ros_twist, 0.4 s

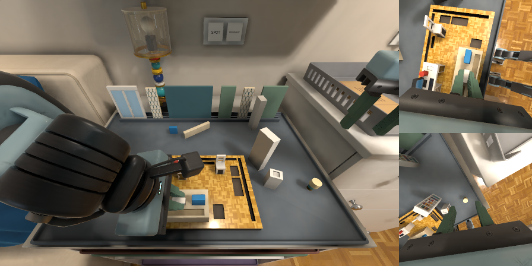R 434 -322 201, 0 0 -100, -32 -95 0, 45. L 335 45 81, 18 -32 -93, -98 1 -20, 11. Base. Head 0 45. Camera 224 0 389, 71 0 -71, 0 -100 0

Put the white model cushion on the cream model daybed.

right_twist: {linear: {x: 0.000, y: 0.000, z: 0.000}, angular: {x: 0.00, y: 0.00, z: 0.00}}
right_gripper: {position: 0.045}
left_twist: {linear: {x: 0.005, y: 0.000, z: -0.006}, angular: {x: -0.17, y: 0.35, z: 0.02}}
left_gripper: {position: 0.008}
cmd_vel: {linear: {x: 0.000, y: 0.000}, angular: {z: 0.000}}
head: {pan: 0.00, tilt: 0.00}
